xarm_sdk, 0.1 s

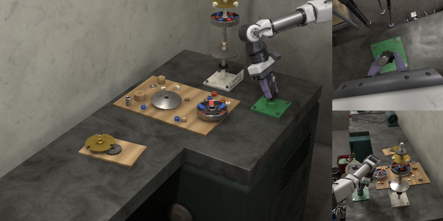R 577 -99 922, -40 15 -91, 37 93 -1, 35. Base. Camera 463 1551 1856, 25 -81 -52, -96 -27 -3
arm.set_servo_cartesian([577.0, -98.7, 922.3, -179.5, -25.2, 158.0])
arm.set_gripper_position(274)
base.move(0.0, 0.0, 0.0)

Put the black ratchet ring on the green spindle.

arm.set_servo_cartesian([577.9, -99.0, 916.2, -179.6, -25.0, 158.0])
arm.set_gripper_position(240)
base.move(-0.1, 0.0, 0.0)
